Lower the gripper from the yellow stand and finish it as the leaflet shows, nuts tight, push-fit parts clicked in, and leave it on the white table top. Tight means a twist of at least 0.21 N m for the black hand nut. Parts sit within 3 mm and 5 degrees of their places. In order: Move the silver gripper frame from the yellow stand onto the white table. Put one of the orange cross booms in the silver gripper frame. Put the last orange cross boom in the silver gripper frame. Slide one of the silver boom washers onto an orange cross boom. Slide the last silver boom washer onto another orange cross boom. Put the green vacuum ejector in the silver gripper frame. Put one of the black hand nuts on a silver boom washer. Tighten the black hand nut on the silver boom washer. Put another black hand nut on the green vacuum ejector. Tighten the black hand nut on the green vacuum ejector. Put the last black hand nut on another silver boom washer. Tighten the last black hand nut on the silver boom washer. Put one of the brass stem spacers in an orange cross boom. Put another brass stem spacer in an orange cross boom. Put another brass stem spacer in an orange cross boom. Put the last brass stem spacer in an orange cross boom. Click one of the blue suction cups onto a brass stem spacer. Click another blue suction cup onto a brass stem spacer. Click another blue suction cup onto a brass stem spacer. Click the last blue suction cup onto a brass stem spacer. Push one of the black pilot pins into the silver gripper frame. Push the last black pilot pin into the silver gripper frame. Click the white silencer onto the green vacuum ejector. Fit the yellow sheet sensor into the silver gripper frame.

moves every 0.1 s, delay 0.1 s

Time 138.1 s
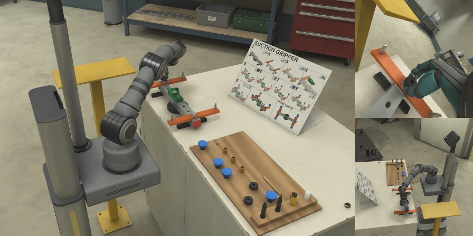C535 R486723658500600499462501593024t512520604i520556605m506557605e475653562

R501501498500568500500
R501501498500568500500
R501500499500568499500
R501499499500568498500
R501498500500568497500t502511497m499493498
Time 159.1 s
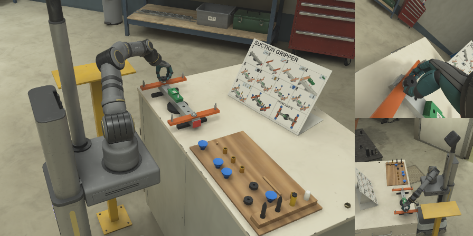C535 R486724658498600500595502531026t513519604i520558605m505558605e439663574

R500499499500513498500t499500500i500502500m500502500
R499500499499475499500t501500500i501503500m500503500e492481488
R499500498499449500500t501499499i500504500m500503500
R500500498500439500500i500502500m500503500
R500501498500436501500t500499500
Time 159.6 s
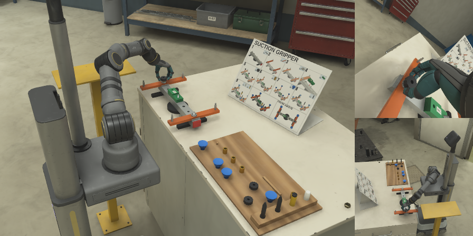C535 R486724658499600499583501555032t512517604i520562605m505562605e440657570

R500500499501434500500t500499500i500501500
R499499499501434500500
R500496500502434500500t500499500
R501494501502434501500
R502493501502434501500
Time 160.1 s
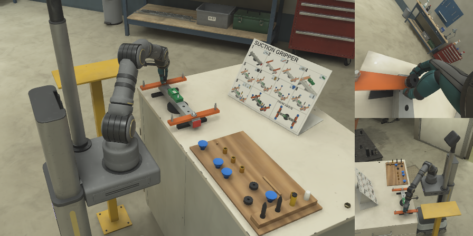C535 R486725658501600498502502600034t512516604i520563605m505563605e467649562

R502494501502434502500
R502495500502436502500t500502500i500498500m500498500
R503497499501447502500t500504500i500496500m500496500
R503499498501462502500m500496500
R502500498500478502500t500499500i500496500m500496500
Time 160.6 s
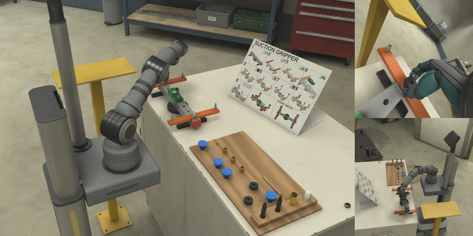C535 R486724658501600500426501567029t513518604i520559605m505559605e482668569

Ri500497500m500496500
R501500498t500499500i500501500m500501500
Rt501507499i499499500m500498499
Rt501513498i499496499m500495498
Rt501516497i499493499m500492498
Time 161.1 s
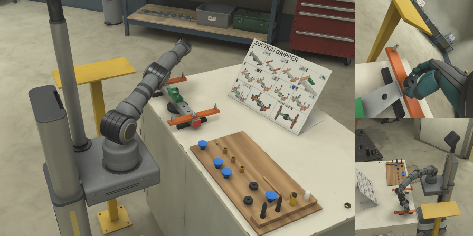C535 R486724658500600500420500561026t513520604i520559605m505559605e482673571

R501499499500506500500t501509498i500495499m500494498
R500499500500521500500
R500499499500536500500t500508498
R500499498500550499500i499496499m500495499e482444474
R500500498500559499500
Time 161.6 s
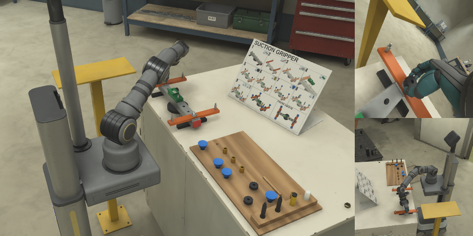C535 R486724658500600499446501584025t512520604i520558605m506558605e481660565

R500500498500565499500t502511498
R500501498500568500500t503512497i499495499m499494498
R501501498501569500500t503514497m499493498
R501500499501570500500t503513497i499494499
R501499500501570499500t502512497i499493498m500492497
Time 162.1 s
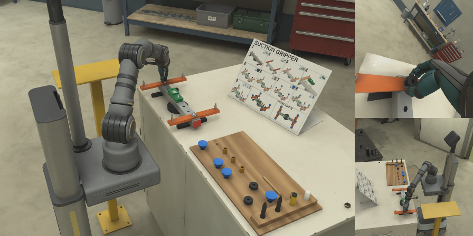C535 R486724658498600499542502591024t513522604i520559605m505559605e455649564

R501498500500570498500
R501497501500568497500t500506499i499496499m500496499
R501497501499565497500t500501500i500501501m500501501
R500498500499551497500t500501500m500502501
R499499500500514498500t501501499i500503500m500503500
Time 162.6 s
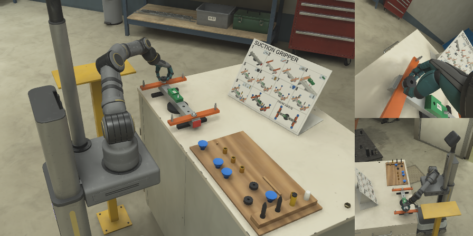C535 R487723658499600500599501517028t512518604i520559605m505558605e440667576

R499501499500476499500t501501500i500503500m500503500e490481488
R499500498500449500500t501500500i500503500m500503500
R500501497499439500500i500502500
R500501498500435500500t501500499
R500501499500434500500m500501500
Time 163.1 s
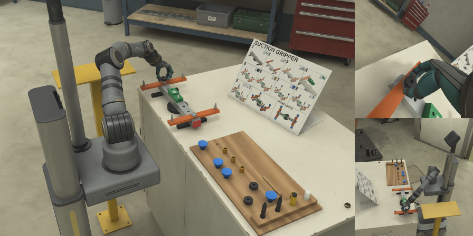C535 R486724658499600499571502570032t513518604i520562605m505562605e443653568

R499499500501434500500t500499500i500501500m500501500
R500496500501434500500t500498501
R500494501502434500500
R501493501502434501500
R502495501502434502500t500499500
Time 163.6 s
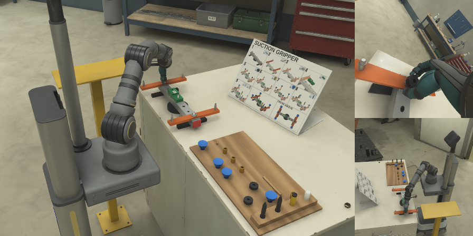C535 R486725658502600498482503598034t513516604i520563605m505563605e472652562

R503496500502436503500t500503500i500497500m500497500
R504498499502447503500t500505500i500495500m500495500
R503499498501462502500i500495500m500495500
R502499498500478501500t499499500i500495500m500495500
R501499498t499498500i500495500m500495500
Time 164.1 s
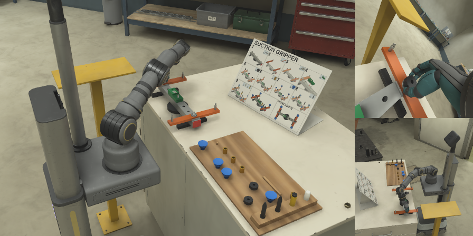C535 R486724658501600500422500563027t513518605i520558605m505558605e482671570

Rt500505499i499498499m500499499
Rt500512498i499496499m500496498
Rt501517496i499493498m500493497
R501499498500503501500t501513497m500493497
R500499499500516500500t501513497i499492498
